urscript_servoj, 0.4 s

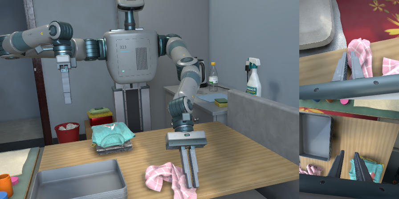R joints 100 56 -89 106 92 -93 -43, 610 -341 252, 14 0 -99, -99 -5 -14, 29. L joints 77 -3 -100 27 70 -41 -137, 940 28 19, 61 -7 -79, -4 -100 6, 11. Torso joints 679. Base. Camera 1679 -246 478, -95 20 -23, 21 98 -5
servoj([1.7452, 0.9727, -1.5480, 1.8468, 1.5974, -1.6155, -0.7485]) # right
rq_move(197) # right
servoj([1.3490, -0.0480, -1.7447, 0.4779, 1.2238, -0.7204, -2.3994]) # left
rq_move(233) # left
set_torso([0.679])
set_base([0.000, 0.000, 0.0000])

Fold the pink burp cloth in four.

servoj([1.7455, 0.9716, -1.5478, 1.8441, 1.5980, -1.6162, -0.7501]) # right
servoj([1.3384, -0.0724, -1.7272, 0.4287, 1.2464, -0.7167, -2.4406]) # left
rq_move(247) # left
set_base([0.000, 0.000, -0.0002])
